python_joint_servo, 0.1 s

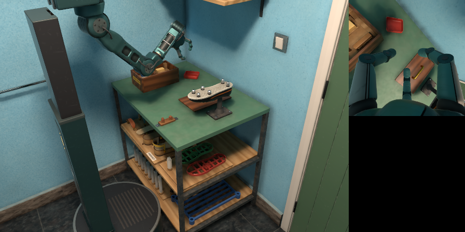R joints -9 34 94 45 -97 87, 627 183 255, 55 18 -82, 31 -95 0, 57, tips 0 -37 153, 33 19 153, -32 19 152. Torso joints 755. Base. Camera -256 -1260 913, 40 73 -55, 86 -51 -5
arm.servo_j([-0.165, 0.602, 1.642, 0.789, -1.695, 1.524])
arm.gripper.move(0.057)
arm.move_thumb(0.000, -0.037, 0.153)
arm.move_index(0.033, 0.019, 0.153)
arm.move_middle(-0.032, 0.019, 0.152)
torso.move(0.755)
base.move(0.000, 0.000, 0.000)

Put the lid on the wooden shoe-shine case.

arm.servo_j([-0.165, 0.608, 1.649, 0.789, -1.703, 1.532])
arm.gripper.move(0.058)
torso.move(0.730)
